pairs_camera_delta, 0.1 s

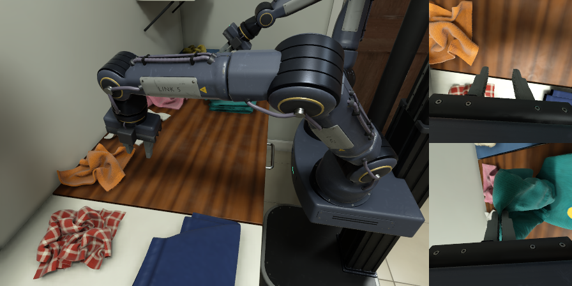R 19 -343 1022, -71 46 54, 68 66 33, 4. L -186 18 643, -9 62 78, 97 22 -6, 40. Base. Camera 1349, -3 -80 -61

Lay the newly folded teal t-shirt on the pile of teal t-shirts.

R: position x=+8 y=+1 z=-1 rotation rx=+0.0 ry=+0.0 rz=+0.1 grip=-1 | L: position x=+0 y=+0 z=+0 | base forward=+0 left=+0 turn_left=+0.0
